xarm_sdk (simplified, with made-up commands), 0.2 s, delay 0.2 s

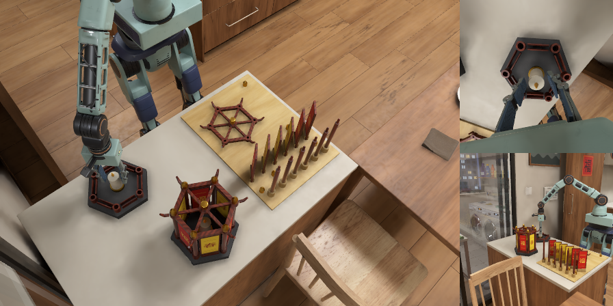R 389 -442 88, 0 -1 -100, -70 -71 0, 54. Base. Camera 1036 -583 1190, -37 37 -85, 66 75 4
arm.set_servo_cartesian([389.1, -442.2, 88.0, 179.8, -0.5, -44.7])
arm.set_gripper_position(335)
base.move(0.0, 0.0, 0.0)

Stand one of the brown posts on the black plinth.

arm.set_servo_cartesian([390.6, -440.4, 118.6, 179.8, -0.4, -44.7])
base.move(-0.1, 0.1, 0.0)
